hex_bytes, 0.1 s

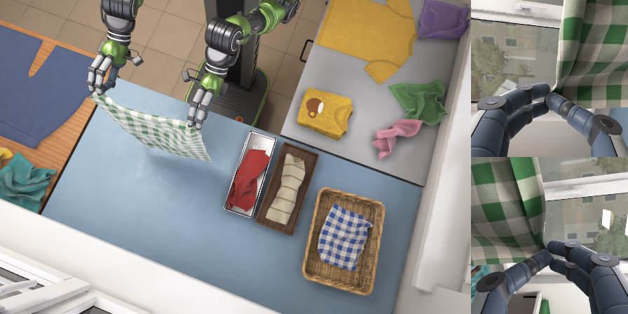R -367 764 368, -35 9 -93, -4 -100 -8, 0, tips 0 -6 142, 12 6 144, -12 6 144. L -99 764 271, -35 9 -93, 3 100 8, 0, tips 0 5 142, 12 -8 144, -12 -7 144. Base. Camera 1268, 1 97 23, 100 -1 0

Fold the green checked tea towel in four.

800800800800800800FFF800800800800800800800800800800800800800800800FFF800800800800800800800800800800800800
